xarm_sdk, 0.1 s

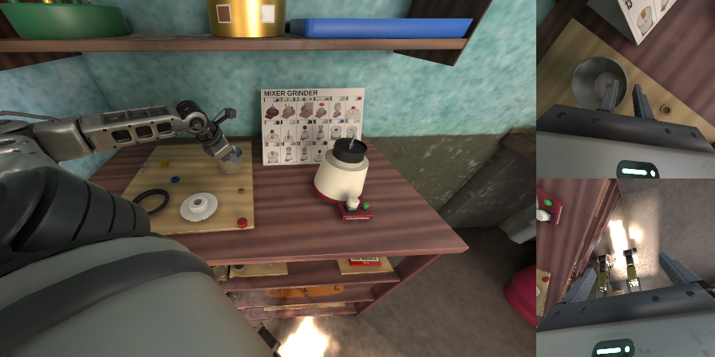R 377 -145 257, 0 0 -100, 0 -100 0, 110. L 406 478 82, 53 3 -85, -27 -94 -20, 26. Head 42 42. Camera 103 56 434, 56 50 -66, 66 -75 0
right.set_servo_cartesian([376.7, -145.2, 256.9, -179.9, 0.0, -0.1])
right.set_gripper_position(850)
left.set_servo_cartesian([405.6, 478.4, 82.0, -166.9, -29.2, -22.5])
left.set_gripper_position(203)
head.move(41.5, 41.5)

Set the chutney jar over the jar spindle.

right.set_servo_cartesian([376.7, -145.3, 256.9, -179.9, 0.0, -0.2])
left.set_servo_cartesian([405.9, 478.4, 70.7, -166.9, -29.3, -22.5])
head.move(41.4, 41.6)
